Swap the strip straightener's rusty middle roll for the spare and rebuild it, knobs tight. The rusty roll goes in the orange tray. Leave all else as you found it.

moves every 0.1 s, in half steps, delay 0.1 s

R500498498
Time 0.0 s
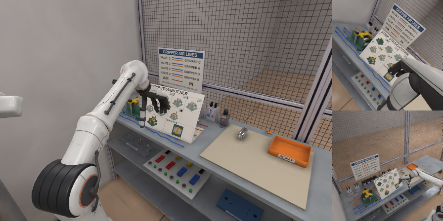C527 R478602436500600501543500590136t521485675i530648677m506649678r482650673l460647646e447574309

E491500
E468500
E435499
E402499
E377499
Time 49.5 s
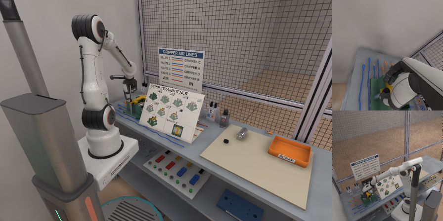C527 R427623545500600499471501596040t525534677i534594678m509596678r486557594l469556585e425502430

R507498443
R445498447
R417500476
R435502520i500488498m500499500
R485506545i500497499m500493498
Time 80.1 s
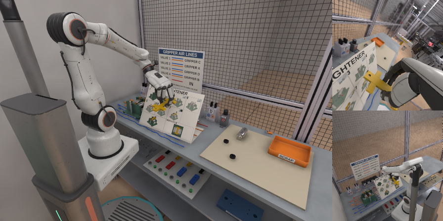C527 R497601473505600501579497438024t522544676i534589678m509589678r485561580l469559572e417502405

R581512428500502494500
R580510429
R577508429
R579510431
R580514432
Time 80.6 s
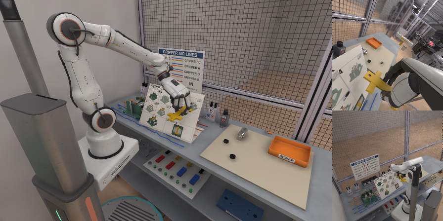C527 R519605454505600502578497438024t522544676i534589678m509589678r485561580l469559572e414502407

R585520436500500494500
R585526442
R587534448500502494500
R586540458
R587546470
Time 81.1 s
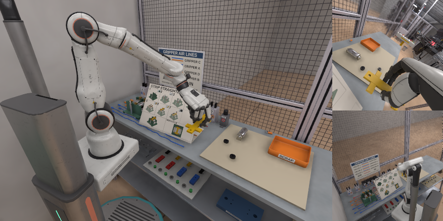C527 R542614438506600503578497437024t522544676i534589678m509589678r485561580l469559572e424501415

R588552478500504494500
R583560490
R578564499500504494500
R574568506
R566568510500502494500
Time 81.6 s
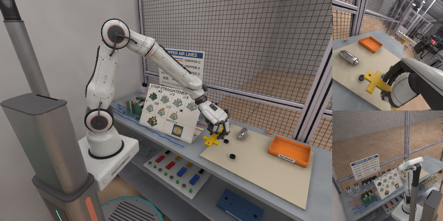C527 R565631435507600503576497435024t522544676i534589678m509589678r485561580l469559572e450506424

R546568508
R524562503
R508550499
R503534500500502497500
R500514500
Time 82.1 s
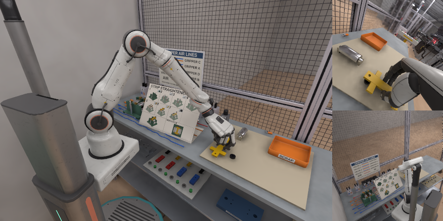C527 R574648436509600503576495435024t522544676i534589678m509589678r485561580l469559572e468515429

R497502500
hold
hold
R497502500t501519494i498490497m500489495
Rt500506498i499497499m500496498
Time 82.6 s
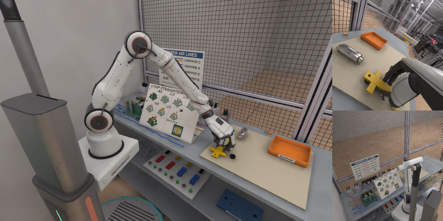C527 R575650436509600503575495434024t522544676i534589678m509589678r485561580l469559572e470516429

R497500500t500499500i500501500m500501500
Rt500499500i500502500m500502500
Rt500499500i500502500m500502500
Rt500498500i500502500m500502500
Rt500494500i500506500m500507500r500499502l500499502
Rt500492500i500508500m500508500
Rt500494500i500505500m500506500r500497508l501497507
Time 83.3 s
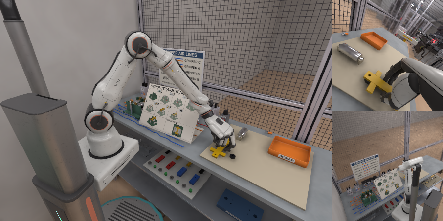C527 R575650436509600503575495434036t521538676i534595678m509596678r485560581l468559573e470516430

Rr500498506l501498504
Rl501498508
Rr500500503
Rr500500503l501499506
Rr500500503l501500503
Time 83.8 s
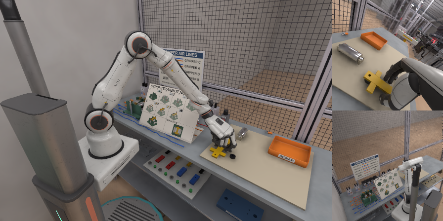C527 R575650436509600503575495434044t521534676i534599678m509600678r485558588l469556582e470516430

Rr500500503l501500502
Rr500500503
hold
R497498500r500499502
R496498502
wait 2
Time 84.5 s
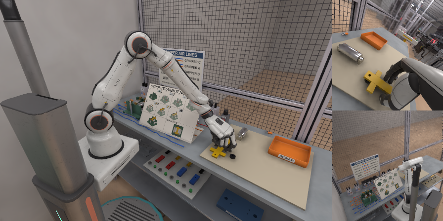C527 R574650436509600503575495434044t521534676i534599678m509600678r486557594l470556585e470516430

hold
R494466500
R487432502500498500500
R470410504500492500500
R452408503500486500500
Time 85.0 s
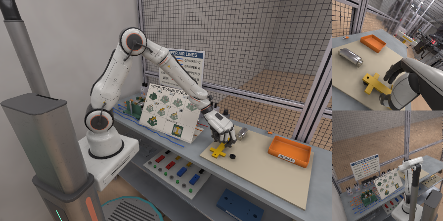C527 R572640436510599503576495435044t521534676i534599678m509600678r486557594l470556585e465513428

R434414506499482502500
R421426511500478503500
R414436520500476503500
R410442528499476504500
R411450539499476504500
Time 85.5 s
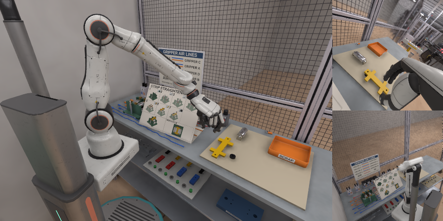C527 R553620440509599504587494451044t521534676i534599678m509600678r486557594l470556585e437502420

R411456550499476504500
R412464559500476506500
R415472564500476506500
R420480571500478506500
R420486577500478506500
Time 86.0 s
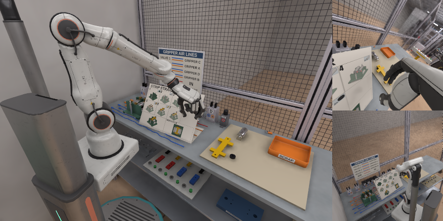C527 R529609456508600504596494471044t521534676i534599678m509600678r486557594l470556585e414501409

R421492579500478506500
R422494581500478506500
R422496581500478506500
R420496577500478506500
R417496574500476506500
